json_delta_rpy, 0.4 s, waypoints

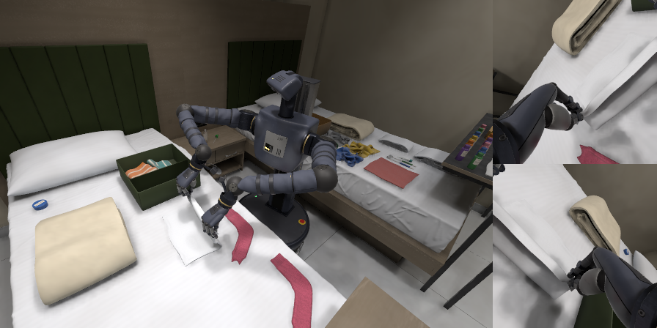R 535 -196 686, -9 -9 -99, 99 -15 -7, 0, tips 12 39 125, 22 50 126, 3 51 126, -12 47 122, -28 49 109. L 611 42 685, -2 12 -99, -89 44 7, 0, tips 18 -40 125, 23 -53 127, 8 -51 126, -13 -47 122, -28 -49 110. Base. Camera 1055 478 1437, -68 -47 -56, -60 79 7

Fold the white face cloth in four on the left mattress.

{"right": {"position": {"x": 22.4, "y": -9.3, "z": -18.1}, "rotation": {"roll": 0.4, "pitch": 2.1, "yaw": -0.6}, "thumb": {"thumb_x": 9.0, "thumb_y": 43.0, "thumb_z": -24.0}, "index": {"index_x": -3.9, "index_y": -24.7, "index_z": -12.8}, "middle": {"middle_x": 1.7, "middle_y": -13.2, "middle_z": -6.8}, "ring": {"ring_x": 0.0, "ring_y": 0.4, "ring_z": -0.1}, "little": {"little_x": 0.4, "little_y": 0.5, "little_z": 0.0}}, "left": {"position": {"x": 22.1, "y": -9.2, "z": -18.0}, "rotation": {"roll": 1.0, "pitch": 2.1, "yaw": 0.4}, "thumb": {"thumb_x": 2.5, "thumb_y": -42.7, "thumb_z": -25.3}, "index": {"index_x": -5.1, "index_y": 28.0, "index_z": -14.1}, "middle": {"middle_x": -3.4, "middle_y": 12.1, "middle_z": -7.1}, "ring": {"ring_x": 0.0, "ring_y": -0.2, "ring_z": 0.0}}, "base": {"forward": 0.1, "left": 0.0, "turn_left": 0.0}}
